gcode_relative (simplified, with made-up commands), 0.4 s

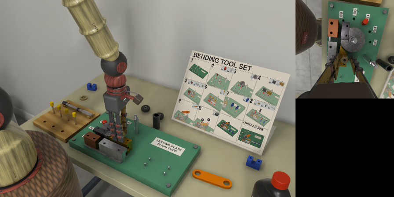R 406 6 99, 0 -1 -100, 90 43 -1, 35. Base. Camera -3 -655 754, 53 65 -55, 76 -65 -3

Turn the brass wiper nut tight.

G91 G1 X-0.2 Y0.1 Z0.4 A0.3 B0.0 C43.8 S35.4
